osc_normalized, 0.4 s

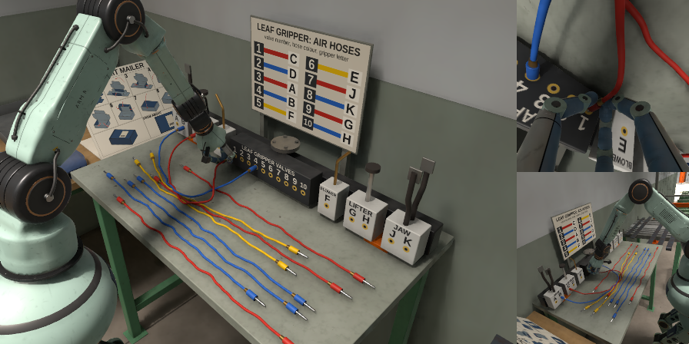R 559 110 54, 46 0 -89, -13 99 -7, 4, tips 0 -17 146, 4 5 144, -3 7 143. Base. Camera -171 -789 752, 59 60 -54, 71 -70 0

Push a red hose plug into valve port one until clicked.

[-0.002, 0.005, 0.002, 0.000, 0.000, 0.000, 0.58, 0.000, 0.012, -0.008, -0.008, -0.004, -0.012, 0.010, -0.003, -0.011, 0.000, 0.000, 0.000]
